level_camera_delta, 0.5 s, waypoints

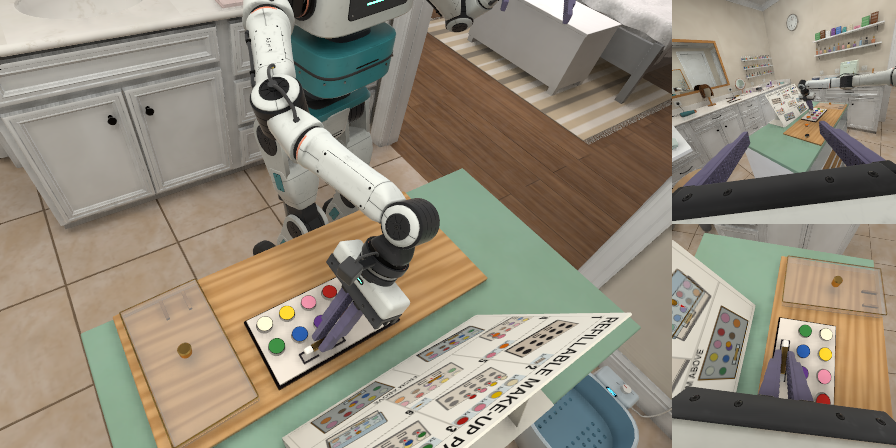R 46 643 292, -36 90 -24, -54 0 84, 11. L 492 367 976, -28 19 -94, -96 2 29, 128. Base. Camera 706, 8 76 64, 99 -10 0

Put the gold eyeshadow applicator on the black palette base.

R498506499500500500489 L500500500 B500500500
